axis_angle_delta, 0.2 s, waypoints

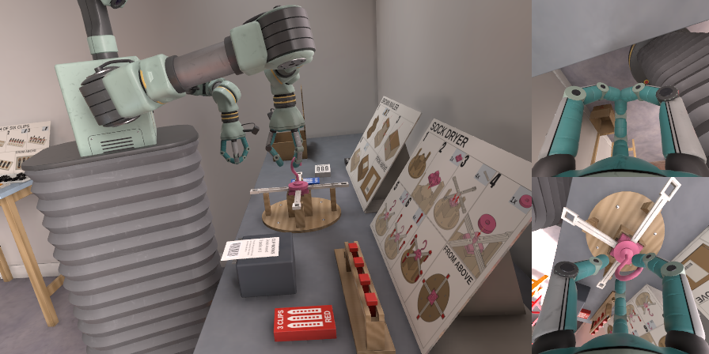R 444 -115 167, -1 0 -100, 93 -36 -1, 39, tips 0 -27 147, 24 14 147, -24 14 146. L 347 180 108, 0 0 -100, -16 -99 0, 0, tips 0 8 133, 7 -4 133, -7 -3 133. Base. Camera 138 -1005 431, 24 92 -31, 95 -29 -12

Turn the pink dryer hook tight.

right position: 0.4 0.5 -0.2; rotation: 0.00 0.00 -1.00 26.0; gripper: 3.9; thumb: 0.0 0.1 0.0; index: 0.0 0.0 0.0; middle: 0.1 0.0 0.0
left position: 0.0 0.0 0.0; gripper: 0.0; thumb: 0.0 -0.3 -0.2; index: -0.5 0.3 -0.3; middle: 0.5 0.2 -0.3
base: 0.0 0.0 0.0
